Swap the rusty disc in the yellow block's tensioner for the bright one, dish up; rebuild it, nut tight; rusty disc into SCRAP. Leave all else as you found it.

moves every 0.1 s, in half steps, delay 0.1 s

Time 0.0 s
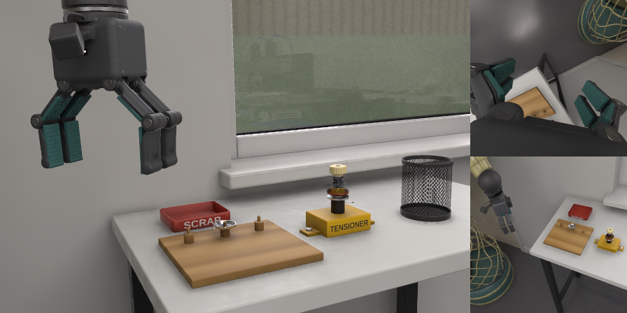C511 R465528375499600500408499540112e390378362

hold
B505500500
B517500500
R501500504 B532500500
R503504510 B544500500
B548500501
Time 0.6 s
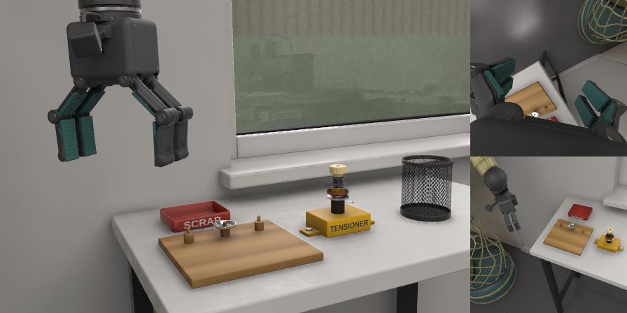C511 R468528384499600501408499540112e392378369

B545500501
B535500500
B520500500
hold
hold
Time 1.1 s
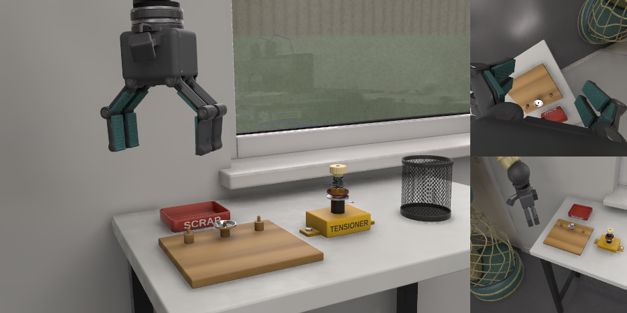C511 R476529401499600500408499539112e400378387

hold
hold
hold
hold
hold
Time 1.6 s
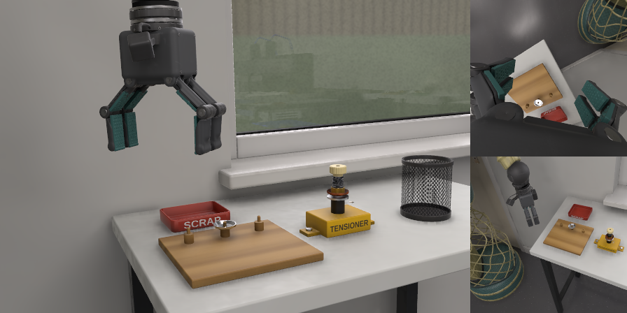C511 R476528401499600500408499539112e400378388

R506498508501540498500
R518500521499580497500
R530502536499596497500e468552603
R541500546501596498500e476562606
R551498554503598499500
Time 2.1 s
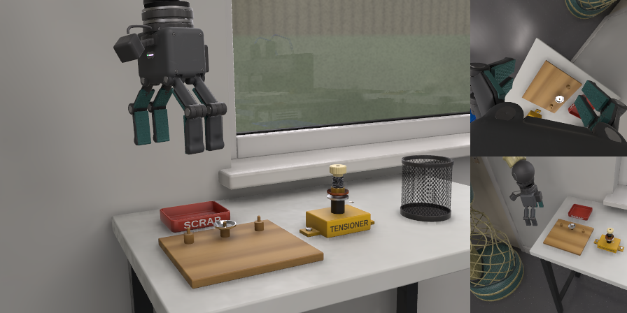C511 R480528406500600500444500583112e396384401

R556500558502598501500
R557502560500596500500
R558502565501596498500e499584582
R556500564501596498500e502584573
R557500562503596499500e510582563
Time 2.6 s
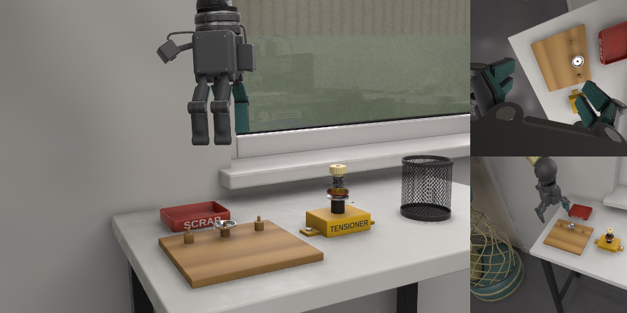C511 R496529423500600500531500595112e393405426

R559500561503596499500e516578552
R559500561501596498500e520576545
R557502560501594498500e523572538
R556500560503594497500e527568531
R554500557503592497500e530566523
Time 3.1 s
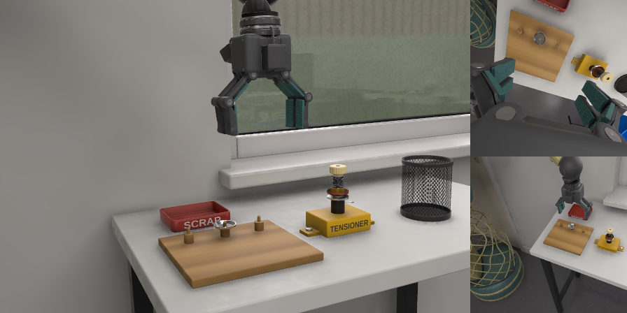C511 R511529440499600499594501535112e398427441

R554500557503592499500e534564518
R554500557503592499500e538560513
R553500554503592499500e538554507
R542500542501594498500e532548505
R530498529501594496500e521538505
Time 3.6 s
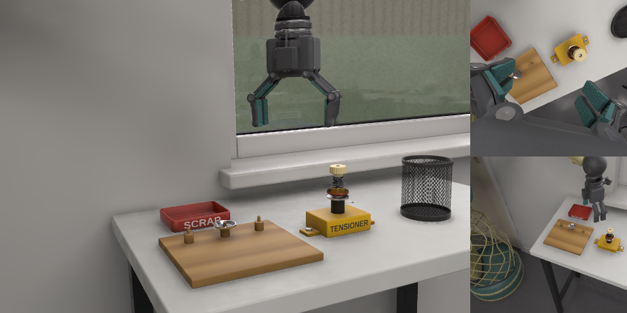C511 R525529455499600500587501451112e407445446

R519498519503576497500e511526504
R511500512503548499500e510518501
R506498506501522498500
R505500504501508498500
R501498504
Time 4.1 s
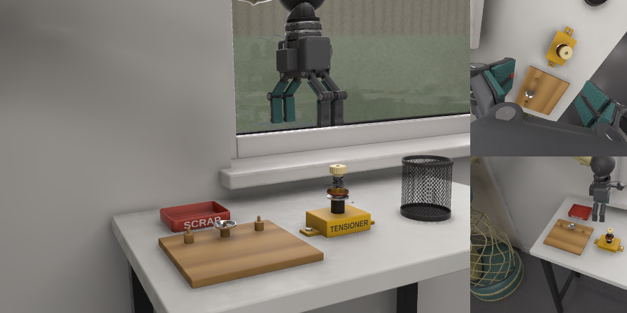C511 R530529459500600500553500415112e411452446

hold
hold
hold
hold
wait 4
R519498500500500500460
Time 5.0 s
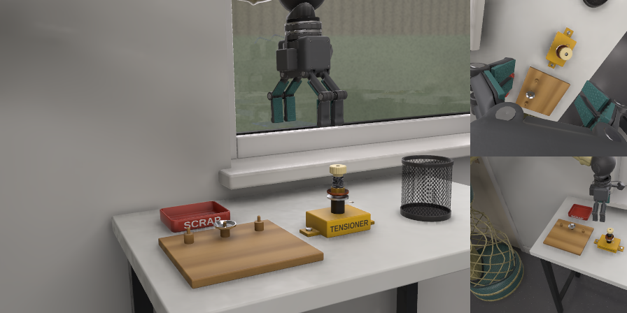C511 R530529460500600500553500415112e411452446

R542502500499500502460
R560524498501500503460
R564544499502500501460e565544478
R544546501501500498475e543540487
R516536501e518524496
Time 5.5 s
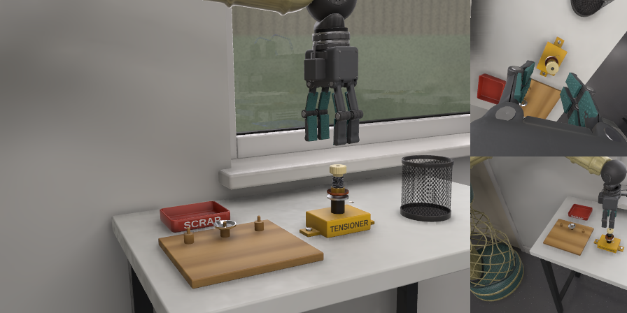C511 R541533460499600500553500415060e424457442

R498518499e506512502
R494506498
R498502499
hold
hold
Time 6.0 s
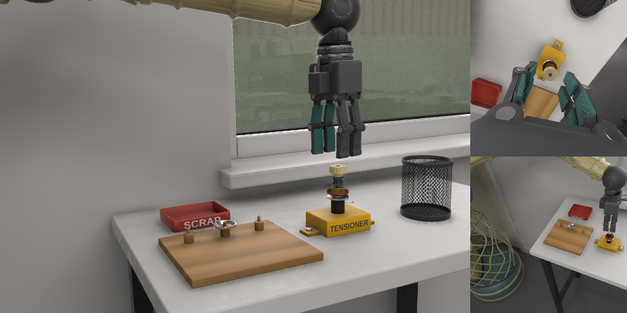C511 R543539460500600500553500415051e426461442

hold
hold
hold
R501510498
R501520496
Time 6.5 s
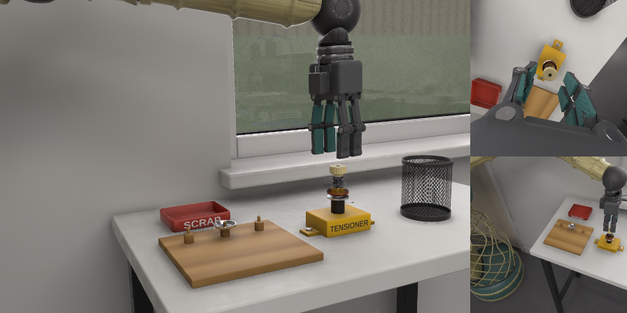C511 R543539460500600500553500415051e426461442

R501524496
R498522499
R497522501
R497520501
R498512499
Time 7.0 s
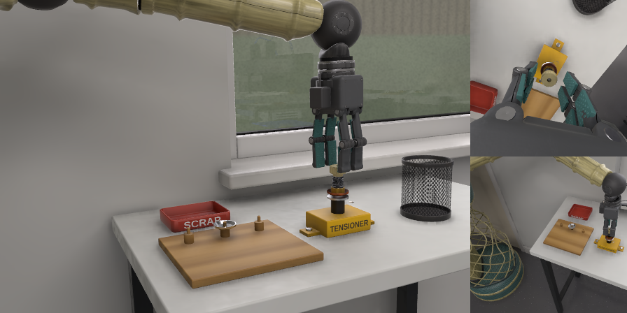C511 R544546460500600500553500415051e427464442

hold
hold
R497498501500500500472
hold
R500498500
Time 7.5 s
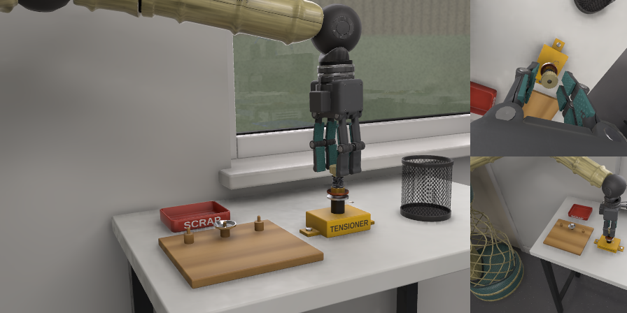C511 R544547460500600500553500415035e427464442

hold
hold
R499498502500500500494
hold
hold
R499498502500458500500e501496498
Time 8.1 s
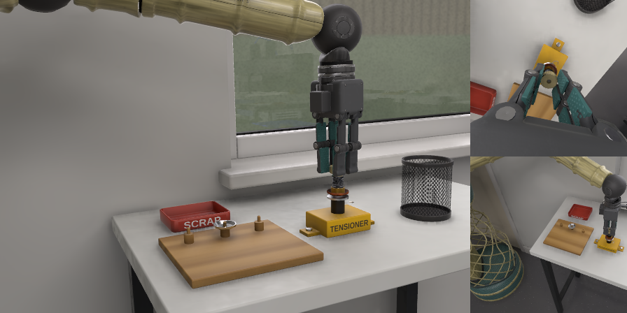C511 R544547459500600500553500415027e427464442

R499498502500414500500
R499498502500394500500e505480493
R499498502499392502500
R497498501499392502500e508480490
R497498501499392502500
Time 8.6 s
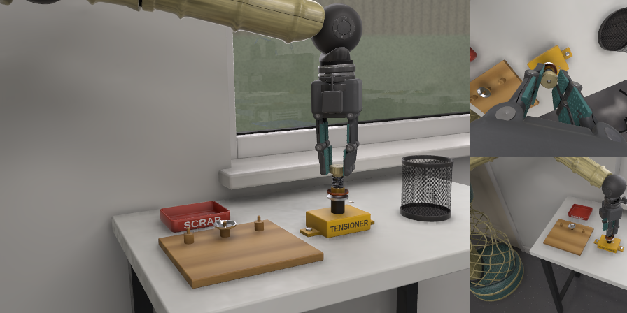C511 R544547459500600500595500469027e428461440

R497498501499394502500
R497498501499394502500e509476486
R497498501499392502500
R495498502499392502500e510474484
R496498501497392501500
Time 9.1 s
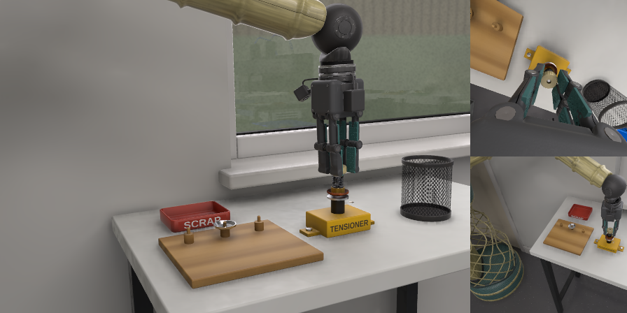C511 R544547459501600500578499562027e430454437

R496498501497390503500e513476481
R496498501497390503500
R496498501497388503500e516476478
R494498498499388504500
R494498498497386503500e517476476
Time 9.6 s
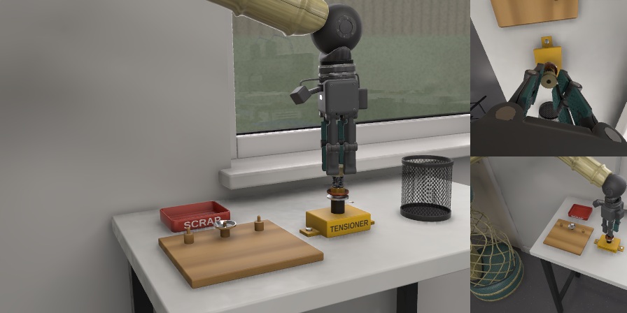C511 R544547460501600500489500599026e434447432

R495498496497388501500
R497498497497388501500
R497500497497388501500e521478471
R497500497497388501500
R497500497497388501500
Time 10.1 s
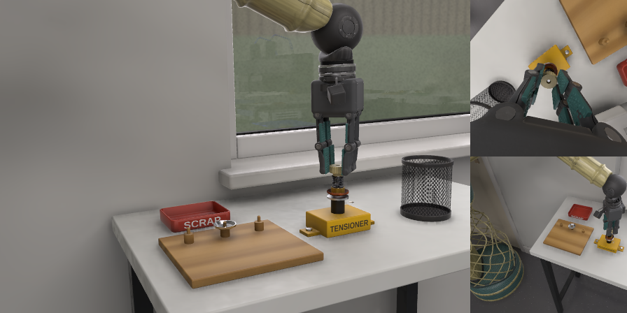C511 R544547460500600501409500541026e439440425

R498500495497388501500e523478466
R499500496497388501500
R499500496497388501500
R499500496499388502500e529484459
R501500496499390502500
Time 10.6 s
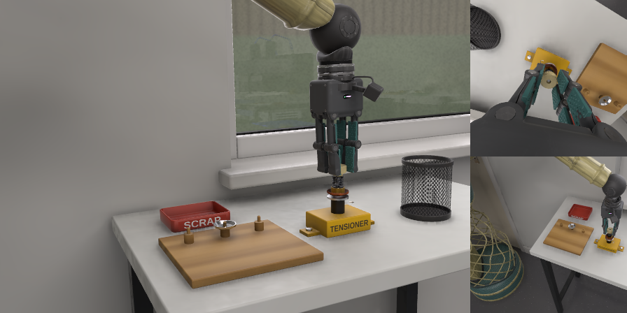C511 R543547460501600500419500442026e446434415

R501500496497388501500
R501500496497388501500e532492458
R501500496497390501500
R501502496497390501500e551500431
R501502496496406501500e561506417
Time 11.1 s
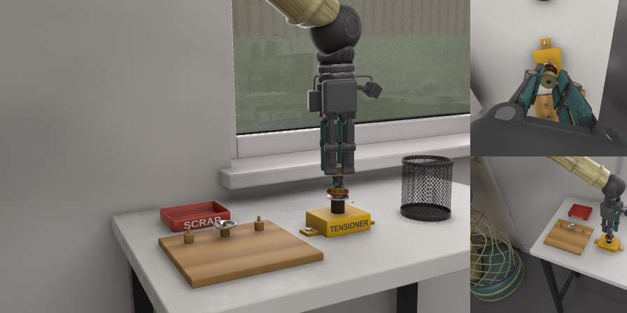C511 R543546460500600501508501400026e453431404

R503502497497438501500e547510432
R501504496497460501500e540514446
R501506498499466502500e548524436
R501506498499466502500e557538420
R499508497499468502500e562552407
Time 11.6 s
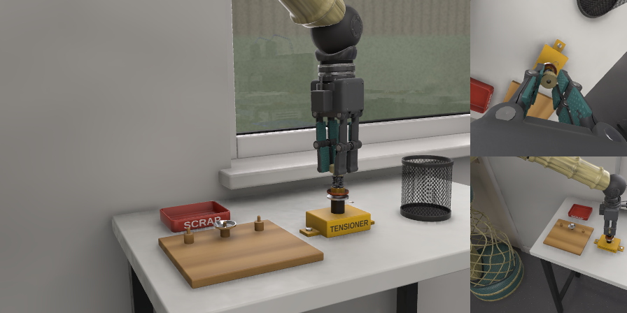C511 R543546460500600500559500419026e467433385

R499508497499468502511e566570407
R501506498500478500500e550560430
R503504499502492501500
hold
hold
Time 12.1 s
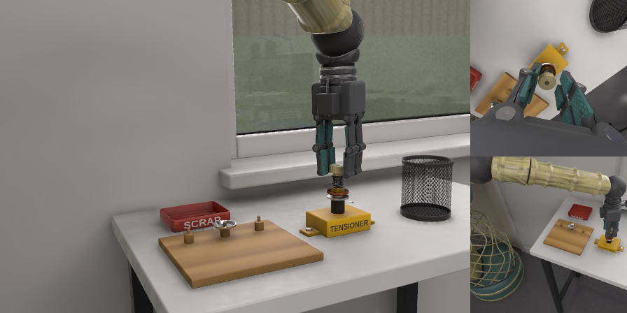C511 R544547459500600500578500437037e479445368

hold
hold
hold
hold
hold
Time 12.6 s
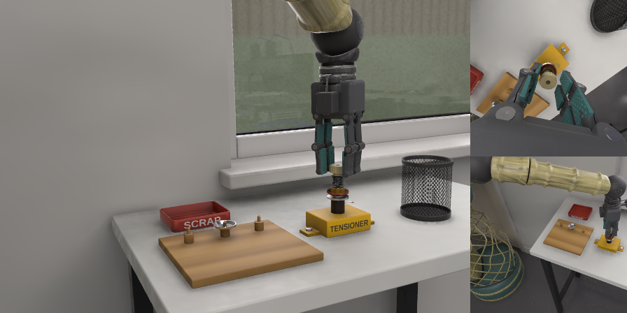C511 R544546460500600500577500437037e479445368

hold
hold
hold
R493496502
hold
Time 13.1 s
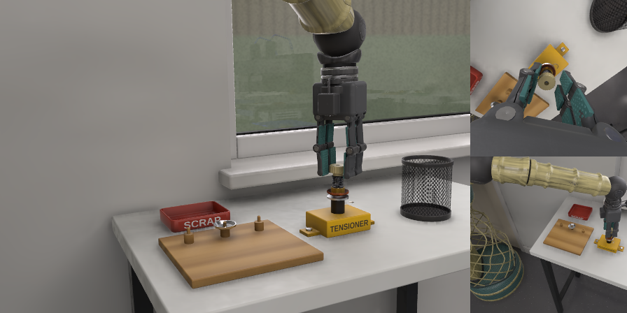C511 R544547459500600500577500437037e479445368

R496496501
hold
hold
R500500500500546500500
R497498501500592500500
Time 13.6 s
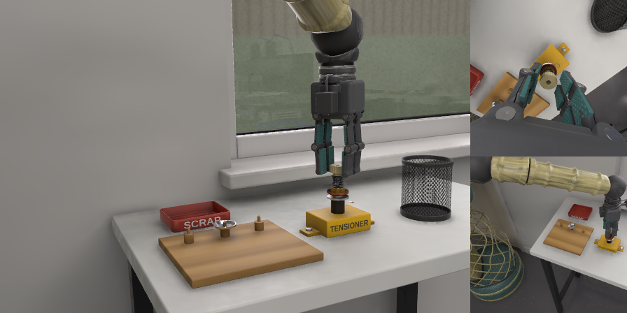C511 R544547460500600500577500437037e479445367

R495496502501608498500
R496496501501610498500
R498496499501612498500
R498498499502610501500
R500500500502610501500
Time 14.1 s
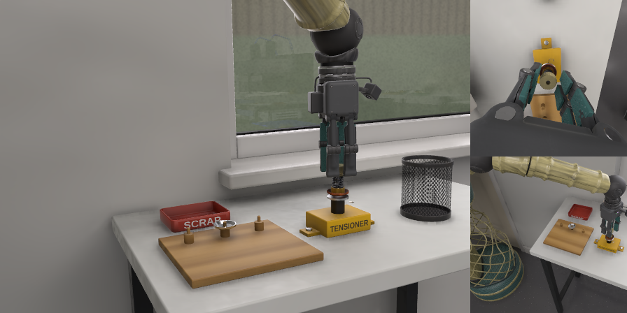C511 R543546460500600500493500400037e475439374

R500498500500610500500
R497496501500610500500
R496496501501610498500
R496496499501610498500
R498498499500610500500
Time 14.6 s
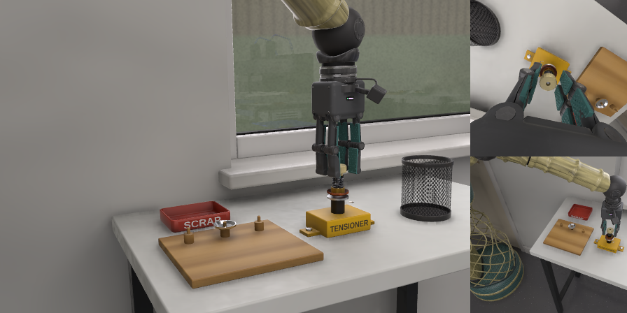C511 R544547460499600500416500446037e468434383

R499498502500610500500
R499498502500610500500e474494538
R498498499501610498500
R496498499501610498500
R497496501500610500500
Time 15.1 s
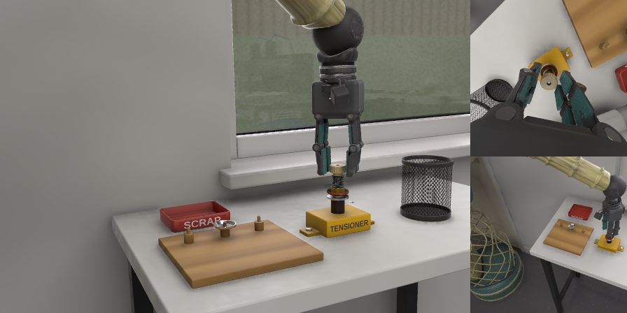C511 R544547460500600500415500553037e461431394

R497498501500610500500
R498500499501610498500
R498500499501610498500
R497496501502610501500
R497496501502610501500
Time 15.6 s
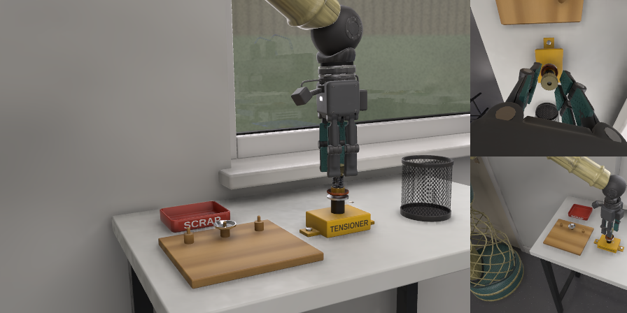C511 R544547460500600500502500600037e452432406

R498500499501610498500
R498500499501610498500
R497498501500610500500
R498498499500610500500
R500498500501610498500
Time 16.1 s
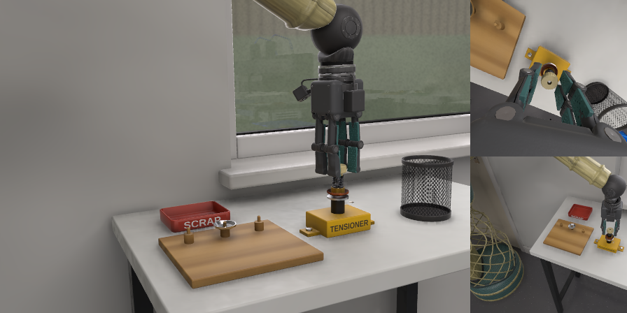C511 R543547460500600500587500549037e445435417

R498500499501612498500
R497498501503610499500
R497498501503608499500
R498498499500610500500
R498500499500604500500
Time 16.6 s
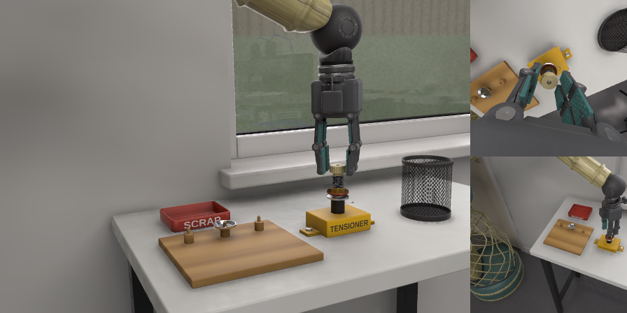C511 R544547460500600501587500450037e438441426

R500500500500564500500
R498498499500522500500
hold
R498498499500500500486
hold
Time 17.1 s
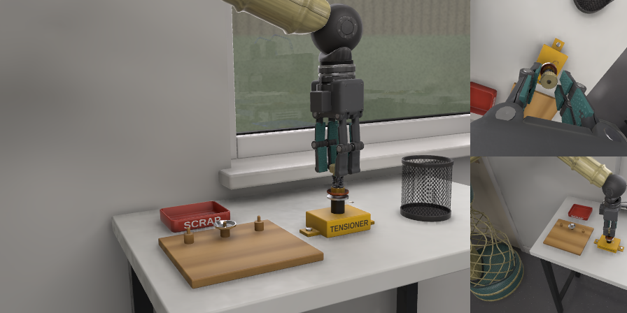C511 R544547460500600500553500415037e436444429

hold
hold
hold
R498500499500500500495
hold
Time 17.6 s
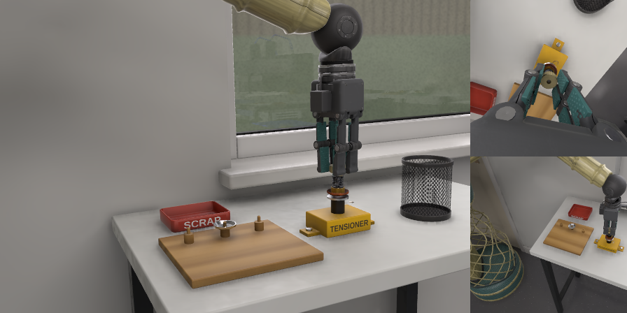C511 R544547460500600500552500415027e436444429

hold
R498500499500454500500
R498500499500408500500e511480481
R498500499500390500500
R497500501498390499500
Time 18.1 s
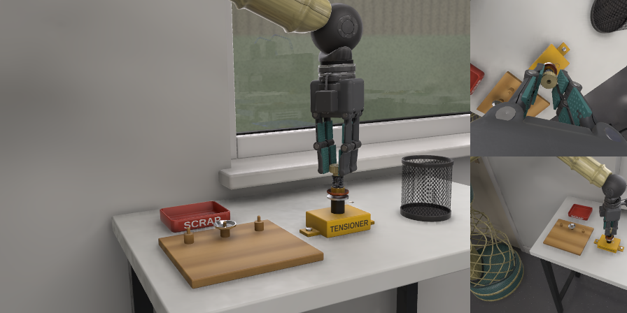C511 R544547460500600500583500444026e437442427

R497500501498388499500
R497500501497388501500
R498500499499390502500
R496500501499388502500
R496500501499388502500
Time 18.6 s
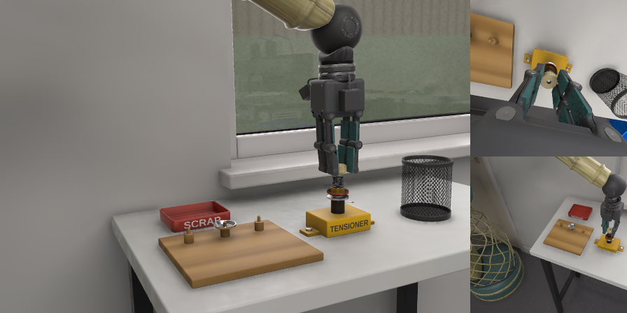C511 R544547460500600500590500543026e444436418

R496502501499390502500
R496502501499390504500
R494502498499388504500
R494502498499388502500
R494502498497390501500
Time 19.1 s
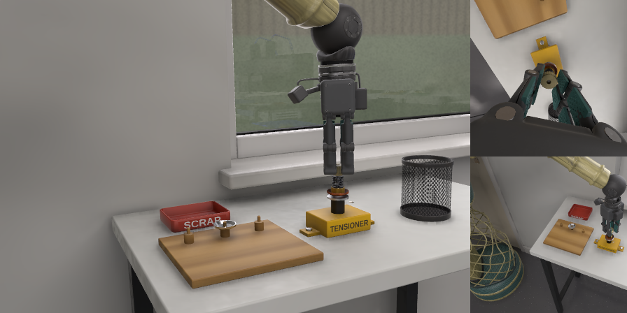C511 R544546460501600501509499600026e451431407

R494502498497390503500
R494502498497388503500
R494502498496390501500
R495502496496390501500
R495504496496388501500
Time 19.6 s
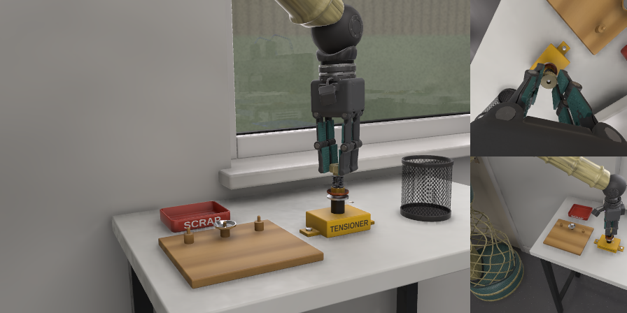C511 R544546460500600501419500559026e460431395

R495504496497388501500
R495504496497390501500
R495504496497390501500
R495504496497388501500
R495504496497388501500
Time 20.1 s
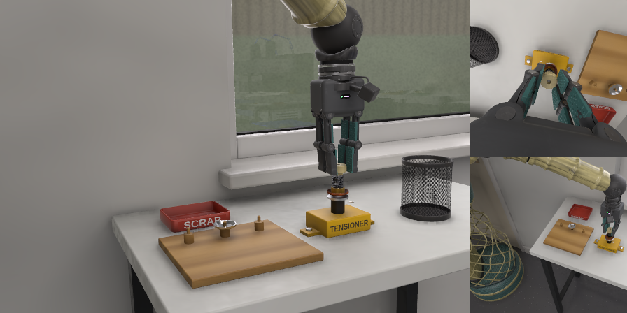C511 R543546460500600500408500460026e467433384

R495504496497390501500
R497504497497390501500
R497504497497390501500
R497506497497390501500
R497506497497388501500
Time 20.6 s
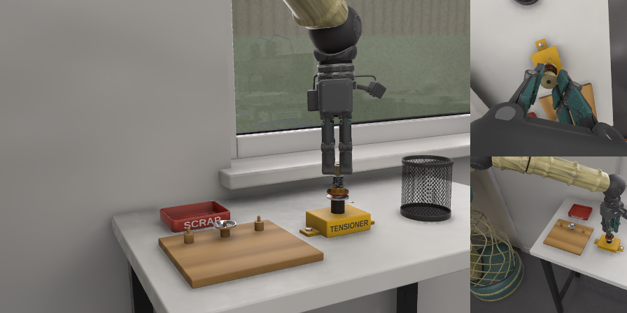C511 R543546460501600501487501401026e474438375

R497506497497390503500
R497506497497390503500
R496506499496396501511
R496506499496434501500
hold
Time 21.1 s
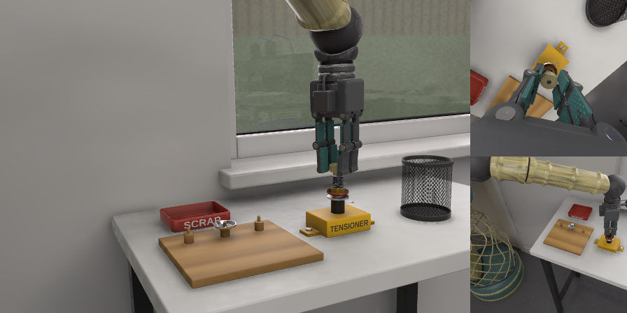C511 R543546460500600500575500434036e479444368

R498498499500498500500
hold
R498496499500500500500
hold
hold
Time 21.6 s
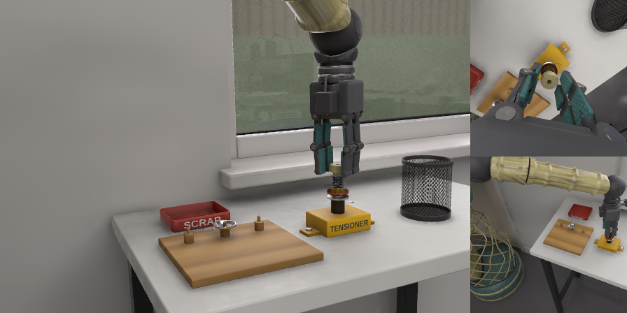C511 R543546460500600500578500437037e479445368

R498500499
hold
hold
R498498499
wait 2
R498498499500546500500
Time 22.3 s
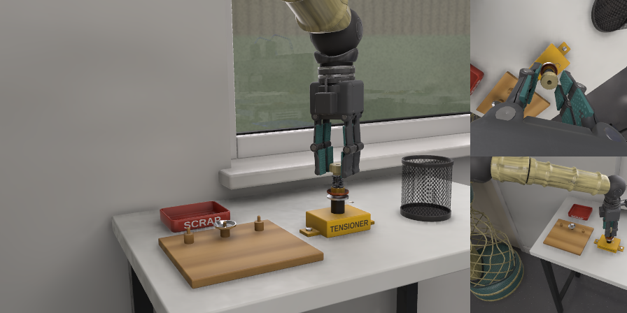C511 R543547460500600500578500437037e479445368

R498498499500592500500
R497496501503610499500
R497496501501610498500e485480520
R498496499501610498500
R500498500500610500500
